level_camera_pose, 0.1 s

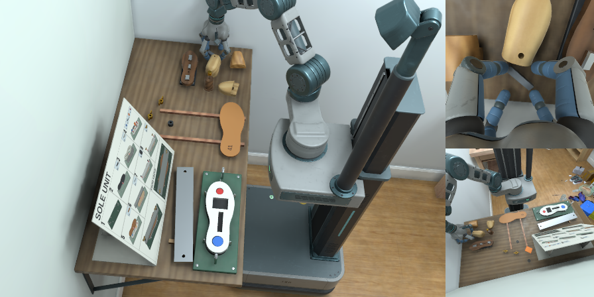R 55 1328 1439, 0 100 0, -74 0 68, 59, tips 0 -39 158, 39 0 158, 0 39 158, -39 0 158. Base. Camera 1357, 5 81 58, 100 -7 0
R514832610500600500426500568059t500500500i500500500m500500500r500500500 B500500500

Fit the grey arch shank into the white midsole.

R514834610500600500426500568059i501500500
